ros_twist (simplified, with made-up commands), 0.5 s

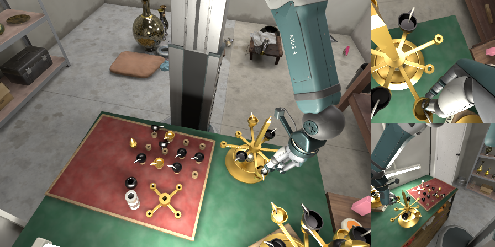R 483 402 140, 33 -51 -80, -44 67 -60, 0, tips 16 37 124, 17 54 126, 7 43 69. Base. Camera 844 251 700, -61 -19 -77, -33 94 3

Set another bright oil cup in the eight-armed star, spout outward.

twist: {linear: {x: 0.002, y: -0.001, z: -0.022}, angular: {x: 0.00, y: 0.01, z: -0.02}}
gripper: {position: 0.000}
thumb: {thumb_x: 0.000, thumb_y: 0.000, thumb_z: 0.000}
index: {index_x: 0.000, index_y: 0.000, index_z: 0.000}
middle: {middle_x: 0.000, middle_y: 0.000, middle_z: 0.000}
cmd_vel: {linear: {x: 0.000, y: 0.000}, angular: {z: 0.000}}
